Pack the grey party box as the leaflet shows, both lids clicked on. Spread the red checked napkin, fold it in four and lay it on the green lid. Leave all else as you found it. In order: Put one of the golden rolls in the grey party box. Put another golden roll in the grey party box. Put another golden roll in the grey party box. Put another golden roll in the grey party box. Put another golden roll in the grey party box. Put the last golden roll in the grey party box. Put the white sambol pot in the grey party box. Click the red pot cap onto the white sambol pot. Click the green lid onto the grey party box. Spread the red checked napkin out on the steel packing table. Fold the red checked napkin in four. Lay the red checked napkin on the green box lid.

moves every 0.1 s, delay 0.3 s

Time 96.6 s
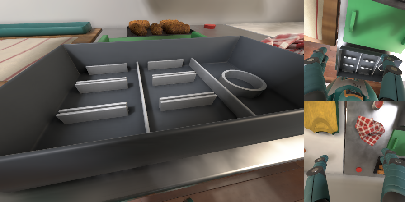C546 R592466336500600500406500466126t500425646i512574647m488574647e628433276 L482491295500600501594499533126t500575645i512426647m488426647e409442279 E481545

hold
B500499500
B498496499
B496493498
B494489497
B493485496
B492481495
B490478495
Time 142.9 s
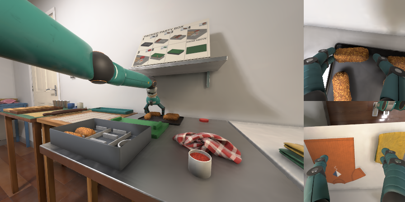C503 R640481244500600499408500539126t500425646i512574647m488574647e625449175 L505533425515583554594505467093t500555645i512446647m488443646e457480330 E524504

L505496501m500506501
L508497499
L510498498t500499500
L507499498
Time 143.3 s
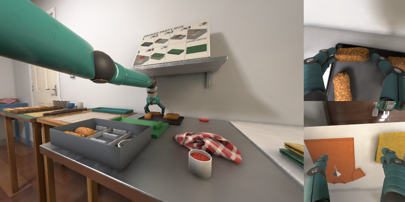C503 R640481244500600499408500539126t500425646i512574647m488574647e625449175 L505532425515583554595504468087t500551646i512449647m488445646e458480330 E524504

L504500499t500504499i500498500m500501500
L501501500
hold
hold
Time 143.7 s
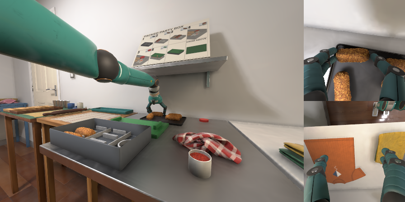C503 R640481244500600499408500539126t500425646i512574647m488574647e625449175 L509531425515583554595504468083t500549646i512450647m488448647e461479329 E524504

hold
Lt500499500
Lt500495500i500502500m500502500
Lt500497500i500503500m500503500
Lt500496500i500502500m500502500
Lt500495500i500504500m500504500
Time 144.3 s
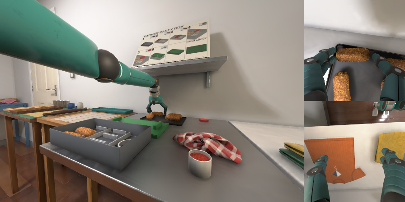C503 R640481244500600499408500539126t500425646i512574647m488574647e625449175 L509531425515583554595503468088t500553645i512448647m488448647e462479329 E524504

hold
Lt500503500i500501500m500501500
Lt500502500i500501500m500501500
L500500500501499500500t500499500i500502500m500503500
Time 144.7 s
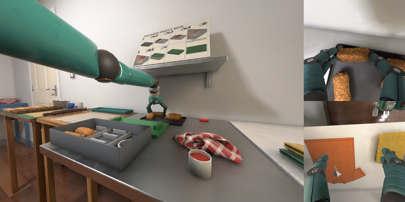C503 R640481244500600499408500539126t500425646i512574647m488574647e625449175 L509531425515583554595504468079t500547645i512451647m488451647e462479329 E524504

L501500501502498500500t500501500i500499500m500501500
L501501501502497499500
L501502501502496499500
L500504501
L501505500501499500500
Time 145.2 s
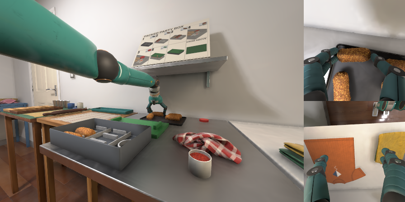C503 R640481244500600499408500539126t500425646i512574647m488574647e625449175 L509531425514582555595504469079t500549645i512453647m488452647e461480329 E524504

L500505500
L500503500
hold
hold
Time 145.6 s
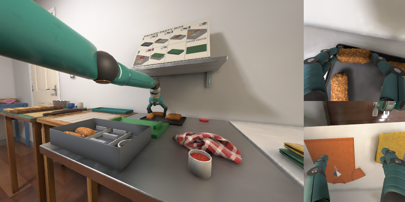C503 R640481244500600499408500539126t500425646i512574647m488574647e625449175 L509533425513581557596504473082t500550645i512452647m488451647e461481329 E524504

Li500505500m500506500
Lt500499500i500500499m500501500
Lt500495500i500503500m500503500
Lt500492500m500503500
Lt500493500i500503500
Li500504500m500505500
Li500505500m500506500
Lt500495500
Li500505500
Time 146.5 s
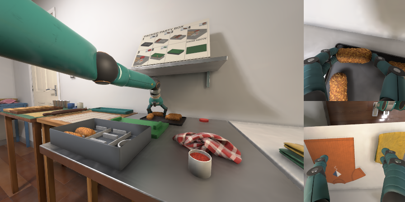C503 R640481244500600499408500539126t500425646i512574647m488574647e625449175 L509533425513581558596504473078t500548645i512453646m488452646e461481329 E524504

hold
L500498499
L498490496t500494500m500506500
L494482491
L486478483
L480478476
L474480469499500501500
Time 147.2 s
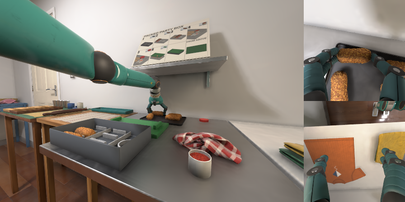C503 R640481244500600499408500539126t500425646i512574647m488574647e625449175 L509531424513581558596504473076t500547645i512455647m488454646e458480330 E524504

L469483463498500501500t500494500i500505500m500506500
L464486460496501501500
L463489459494502502500
L463492459491503503500
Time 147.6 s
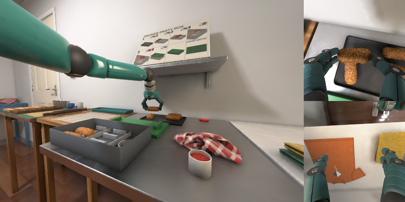C503 R640481244500600500408500539126t500425646i512574647m488574647e625449175 L500522413513581557596504473074t500546645i512455647m488454646e438475331 E524504

L463494459489503503500
L462496459488503504500
L463497459488503504500t500493500m500505500
L463497459488504504500
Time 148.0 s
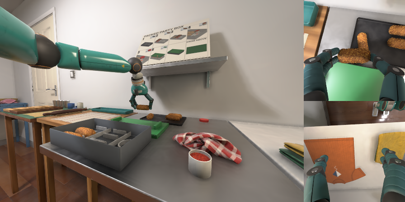C503 R640481244500600500408500539126t500425646i512574647m488574647e625449175 L484518395511586549595505470073t500546646i512457647m488455647e416469326 E524504

L463497459488504504500
L463497459487503504500
L463498458487503504500
L465498459489504504500
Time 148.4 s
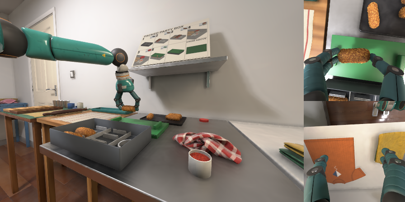C503 R640481244500600499408500539126t500425646i512574647m488574647e625449175 L468517377508593535593505464071t500544646i512457647m488455647e401464318 E524504

L468500460491503503500
L475501466494502502500i500505500m500506500
L484503474496501501500
L492502485
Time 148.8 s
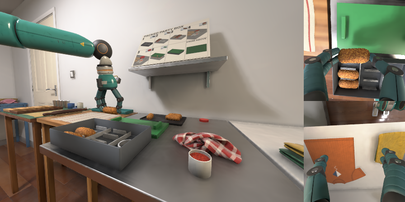C503 R640481244500600499408500539126t500425646i512574647m488574647e625449175 L452516359504598519591504459070t500544646i512457647m488456647e389458307 E524504

L498501495
hold
hold
L499508500
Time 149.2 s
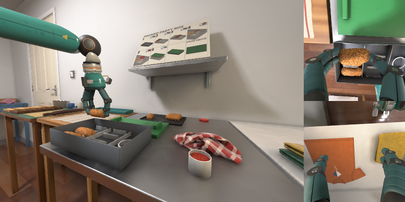C503 R640481244500600499408500539126t500425646i512574647m488574647e625449175 L446517349503599514591504458069t500544646i512458647m488457647e383454299 E524504

L499516499500499500500t500494499
L499521499
L500521500
L500518500
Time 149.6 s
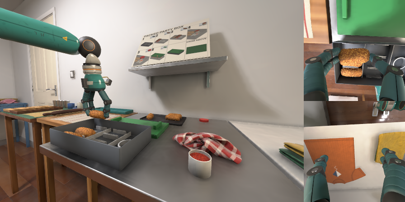C503 R640481244500600499408500539126t500425646i512574647m488574647e625449175 L446520349503599514591504458069t500544646i512459647m488457647e383454299 E524504

L500513500
L500507500
hold
hold
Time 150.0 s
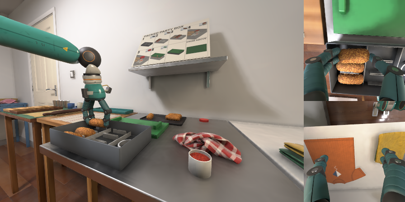C503 R640481244500600499408500539126t500425646i512574647m488574647e625449175 L446528349503599514591503459068t500543645i512459647m488457647e383456300 E524504

L502500499t500496500
L504499498t500499500i500501500m500501500
L505499498t500501500i500499500m500499500
L505500498t500502500i500497500m500497500
L504500498t500503500i500496500m500496500
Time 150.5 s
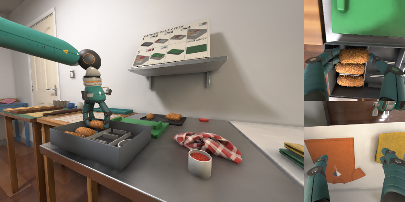C503 R640481244500600499408500539126t500425646i512574647m488574647e625449175 L446529349503599514591503459068t500543645i512459647m488457647e383456300 E524504

L503499499501500501500t500504500i500495500m500495500
L502498499502500504500t500510500i500490500m500490500
L501497499503500508500t500509500i500491500m500493500e507500508
L501495499505500513500
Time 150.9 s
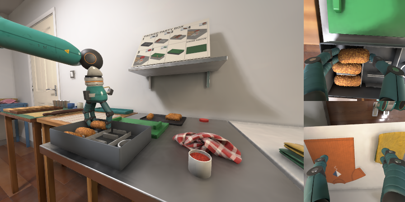C503 R640481244500600499408500539126t500425646i512574647m488574647e625449175 L448529348503599514591503459072t500545645i512456647m488454647e384457301 E524504

L501493500507500515500
L501495500506500513500
L499496501504500510500
L495497502503500507500
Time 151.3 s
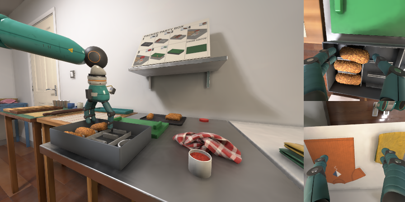C503 R640481244500600499408500539126t500425646i512574647m488574647e625449175 L448527348491598519590516459090t500554646i512447647m488447647e387458305 E524504

L490498504502500504500
L487499506501500502500
L486497506
L491487504
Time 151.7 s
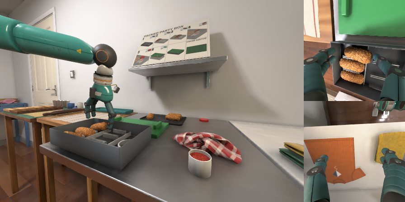C503 R640481244500600499408500539126t500425646i512574647m488574647e625449175 L447525348477594526586532461091t500555645i512447647m488446647e391460309 E524504

L500477503500500499500
L515476507501501497500
L528483512502502494500
L540492516503502492500
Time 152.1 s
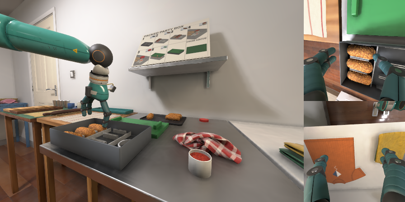C503 R640481244500600499408500539126t500425646i512574647m488574647e625449175 L442523351475593527586534461091t500555645i512447647m488446647e388458307 E524504

L547500519504502490500
L549503520504503489500
L549503520504503490500
L549503520505503490500e527509518
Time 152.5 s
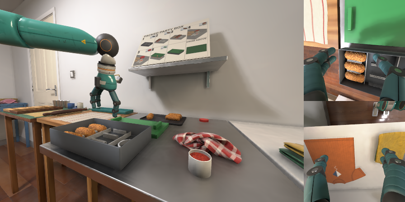C503 R640481244500600499408500539126t500425646i512574647m488574647e625449176 L453515355483594530587529460091t500555645i512447647m488446647e393459311 E524504

L550504521505503489500
L549504520504503489500
L549504520504503489500
L548504521504503491500
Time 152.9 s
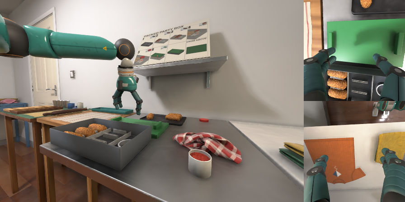C503 R640481244500600499408500539126t500425646i512574647m488574647e625449175 L475516364498593536589518458091t500555645i512447647m488446647e405464320 E524504

L548506522504502492500
L547508524503502494500
L545510526502501496500
L543512527
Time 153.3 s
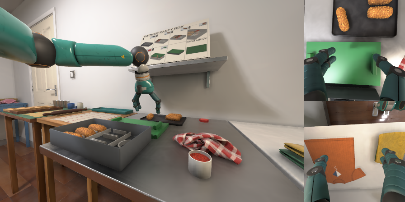C503 R640481244500600499408500539126t500425646i512574647m488574647e625449175 L497518373514591540589507455091t500555645i512447647m488446647e417470326 E524504

L539512525
L530509520
L520506514
L510503507
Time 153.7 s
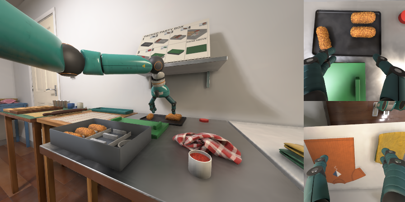C503 R640481244500600499408500539126t500425646i512574647m488574647e625449175 L516522384520588542589502454091t500555645i512447647m488446647e436475331 E524504

hold
hold
hold
L502502506t500503500i500497500m500497500
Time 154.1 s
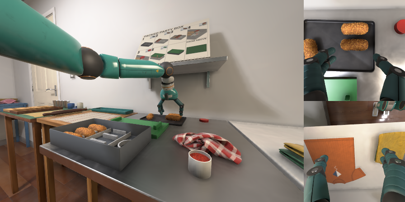C503 R640481244500600499408500539126t500425646i512574647m488574647e625449175 L526525390520588542589502454091t500555645i512447647m488446647e448477331 E524504

L505505512500499500500
L507511516500498500500
L507516516500498500500t500501500
L505517512
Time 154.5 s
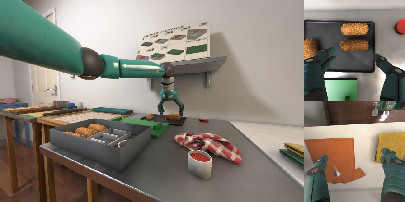C503 R640481244500600499408500539126t500425646i512574647m488574647e625449175 L526525391520588543589502454092t500555645i512446647m488446647e449477331 E524504

L503515506
L501509502
hold
L500500500
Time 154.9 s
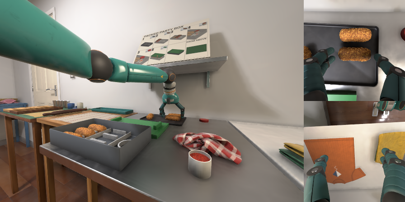C503 R640481244500600499408500539126t500425646i512574647m488574647e625449175 L529531398519588543590502455097t500558646i512444647m488444647e456480330 E524504

hold
Lt500495500i500503500m500503500
Lt500487500i500511500m500511500
hold
Li500511500m500511500
Lt500507500i500499500m500499500
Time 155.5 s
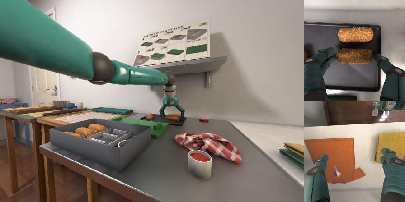C503 R640481244500600499408500539126t500425646i512574647m488574647e625449175 L529534398519588543590502456096t500557646i512444647m488444647e457481330 E524504

Lt500503500i500501500m500502500
Lt500499500i500502500m500502500
Lt500494500i500506500m500506500
Lt500494500m500506500
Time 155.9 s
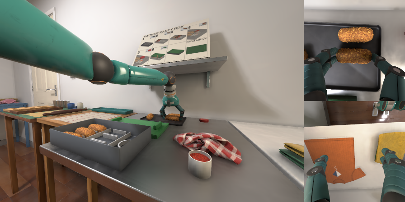C503 R640481244500600499408500539126t500425646i512574647m488574647e625449175 L529534398519588543590503456080t500550646i512453647m488451647e457481330 E524504

Lt500495500i500506500m500507500
Lt500495500
Lt500494500
hold
Lt500494500i500505499
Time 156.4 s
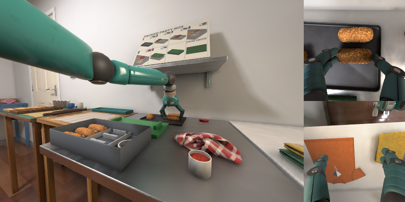C503 R640481244500600499408500539126t500425646i512574647m488574647e625449175 L529534398519588543590503456079t500550646i512455647m488454647e457481330 E524504

L500499499
L498492496
L495484492t500494500m500506500
L486477483
L476475474
L467477468
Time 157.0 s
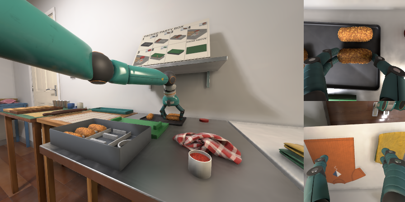C503 R640481244500600499408500539126t500425646i512574647m488574647e625449175 L529532397519588543589503455076t500549646i512457646m488455647e456480330 E524504

L463482465498500501500t500493500i500505500
L461487463496499502500
L461490462494499502500
L461494462493499503500e461487491
